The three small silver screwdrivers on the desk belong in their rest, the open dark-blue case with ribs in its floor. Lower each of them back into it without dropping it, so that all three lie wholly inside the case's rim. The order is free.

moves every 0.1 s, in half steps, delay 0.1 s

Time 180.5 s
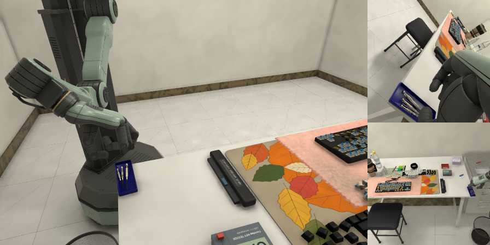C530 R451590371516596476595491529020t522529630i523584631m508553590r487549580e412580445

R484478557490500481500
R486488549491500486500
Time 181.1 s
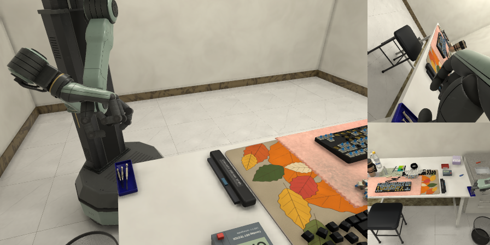C530 R448584384529589466593481530023t522527629i522586631m508553590r487549580e407591456

hold
hold
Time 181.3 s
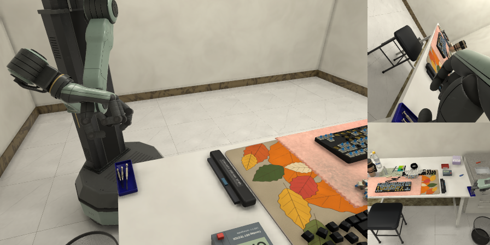C530 R448584384530589466593480530023t522527629i522586631m508553590r487549580e407590456

hold
hold
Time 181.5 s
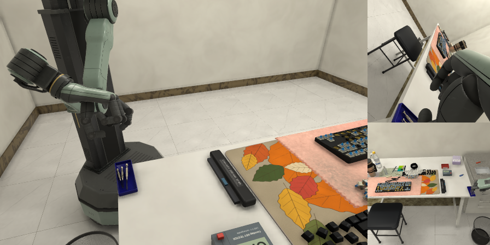C530 R448584384530589467593480530023t522527629i522586631m508553590r487549580e407590456

hold
hold
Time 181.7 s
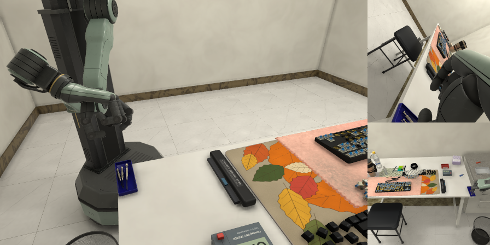C530 R448584384530590467593480530023t522527629i522586631m508553590r487549580e407590456

hold
hold
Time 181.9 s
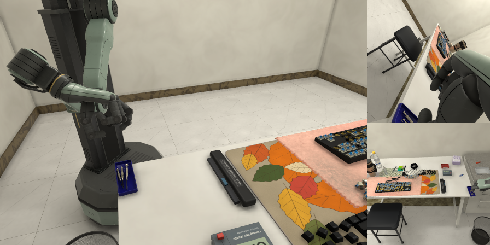C530 R448584384530590467593480530023t522527629i522586631m508553590r487549580e407590456

done
